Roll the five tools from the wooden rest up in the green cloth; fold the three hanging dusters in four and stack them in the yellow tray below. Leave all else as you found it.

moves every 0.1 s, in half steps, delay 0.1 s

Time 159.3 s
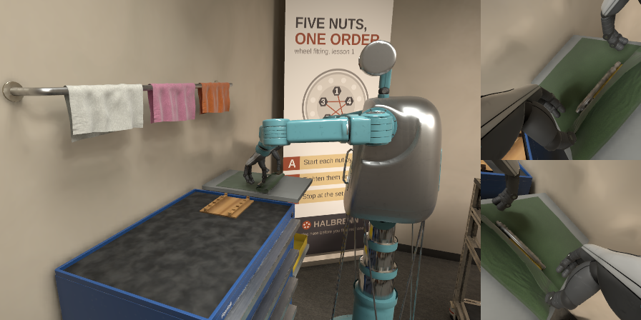C514 R540607637519598493408520533043t515518625i521575625m504576625e620555663 L518607590517598490585480451042t515482624i521425626m504425625e529540510

R491482504503500507500 L491482504503500507500e499484498
R489480505501500508500 L491482504503500507500
R490480507501500506500 L491482504503500507500
R490482507502500505500 L486480504502500505500
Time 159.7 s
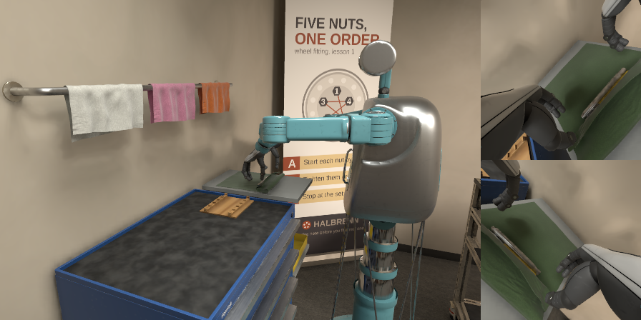C514 R538603638514599495407515534043t515518625i521575625m504576625e620554663 L516603591513599493586485452042t515482624i521425626m504425625e529537510

R487480506503500507500 L485478507503500507500
R485478507503498507500 L484478507505500506500
R482478508503500507500 L484478507505500506500
R478478510502500510500 L479478507503500507500
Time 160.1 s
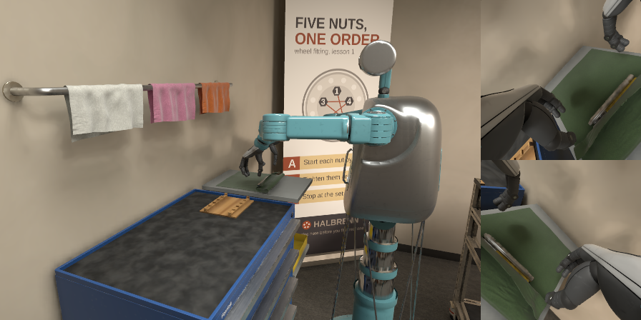C514 R535599639509600497406510533043t515518625i521575625m504576625e620552663 L513599592508600496587491451042t515482624i521425626m504425625e529536509

R477478508502500510500 L476478511504500509500
R478478510504500509500 L479478512506500508500
R480480509503500507500 L482480508505500506500
R486484508502500505500 L485486505502500505500
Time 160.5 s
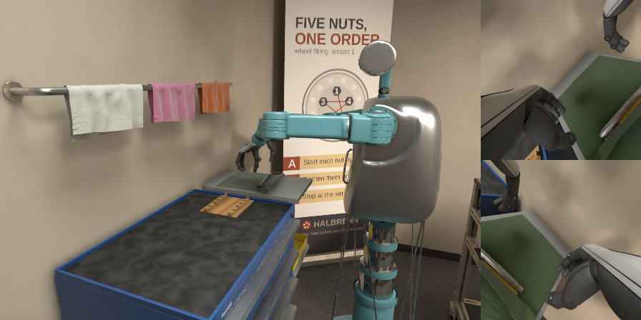C514 R530594641502600499406502534043t515518625i521575625m504576625e619551663 L508594595502600499587498451042t515482624i521425626m504425625e529534510

R491490504 L489490505502500504500
R495496502501500502500
R498498501
hold
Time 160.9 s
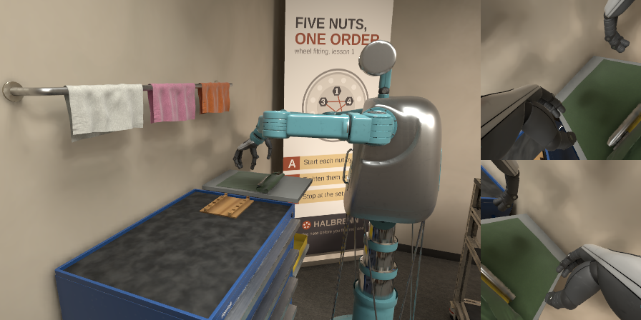C514 R528592642500600500406500534043t515518625i521575625m504576625e618551663 L506592595500600500587500451042t515482624i521425626m504425625e529534510

hold
R504502498 L504502498
R509506496e507496506 L509506496
R516510493 L516510493
R524512489 L524514489
